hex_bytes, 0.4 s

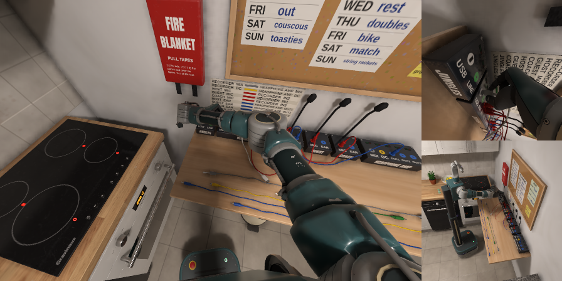R 55 542 544, 75 65 -9, 16 -4 99, 2, tips 14 35 124, 16 60 125, 7 45 63, -10 43 56, -22 42 51. Base. Head -7 52. Camera 1537, 0 79 62, 100 0 0

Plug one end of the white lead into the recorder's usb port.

8447E28397A97F2866FFF800800800800800800800800800800800800800800800800800800800800
